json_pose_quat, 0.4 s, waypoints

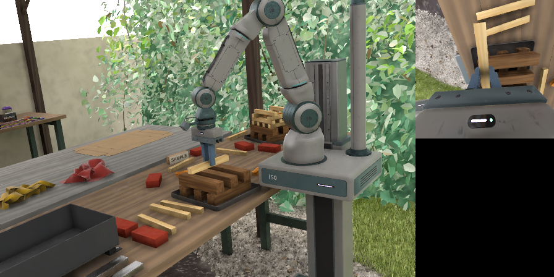R 338 -212 164, 0 0 -100, -12 -99 0, 19. Base. Camera 1393 690 585, -74 -63 -24, -63 77 -9
{"arm": {"position": [0.338, -0.212, 0.164], "rotation": [0.002, 0.998, -0.059, -0.002], "gripper": 0.019}, "base": [0.000, 0.000, 0.000]}

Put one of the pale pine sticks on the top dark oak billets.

{"arm": {"position": [0.339, -0.212, 0.163], "rotation": [0.002, 0.998, -0.059, -0.003], "gripper": 0.013}, "base": [-0.077, 0.000, -0.001]}
